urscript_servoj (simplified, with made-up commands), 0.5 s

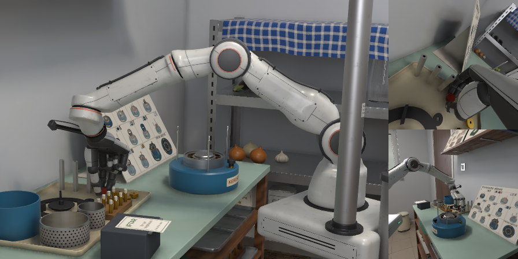R joints -39 50 67 -63 90 89, 669 318 31, -1 1 -100, 46 -89 -1, 22, tips 22 46 175, 33 90 178, 8 88 177, -14 59 81, -31 59 73. Torso joints 457. Base. Camera -789 1433 607, 68 -70 -21, -72 -70 2
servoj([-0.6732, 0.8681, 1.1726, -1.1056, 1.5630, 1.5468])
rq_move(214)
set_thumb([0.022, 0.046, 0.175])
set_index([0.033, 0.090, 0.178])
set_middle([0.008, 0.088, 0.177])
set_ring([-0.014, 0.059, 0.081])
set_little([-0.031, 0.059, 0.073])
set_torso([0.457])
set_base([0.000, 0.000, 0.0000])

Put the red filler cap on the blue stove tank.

servoj([-0.6053, 0.6650, 1.3372, -1.0873, 1.3526, 1.3527])
rq_move(242)
set_thumb([0.022, 0.055, 0.174])
set_index([0.033, 0.083, 0.177])
set_middle([0.008, 0.083, 0.176])
set_ring([-0.014, 0.062, 0.079])
set_little([-0.031, 0.060, 0.072])
